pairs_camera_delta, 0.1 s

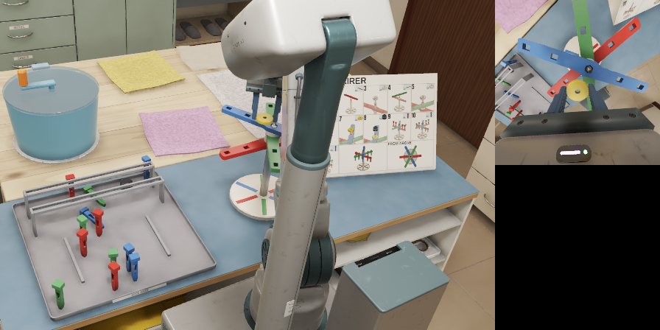R 44 -125 1473, -11 79 60, 99 13 1, 41. Base. Camera 1901, 10 -79 -60

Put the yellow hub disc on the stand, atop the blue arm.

position x=+25 y=-11 z=+22 rotation rx=+0.2 ry=+1.9 rz=+1.1 grip=-10 | base forward=+0 left=+0 turn_left=+0.0
